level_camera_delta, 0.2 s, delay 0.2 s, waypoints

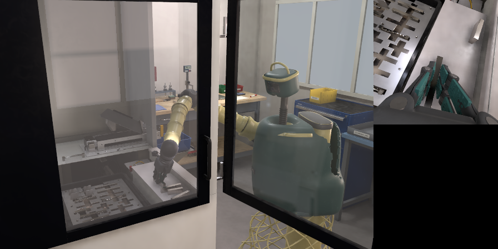R -152 780 1622, -29 86 41, 84 1 55, 14. Base. Camera 961, 0 29 96, 100 1 0

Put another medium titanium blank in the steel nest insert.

R500490500501500500487 B500500500
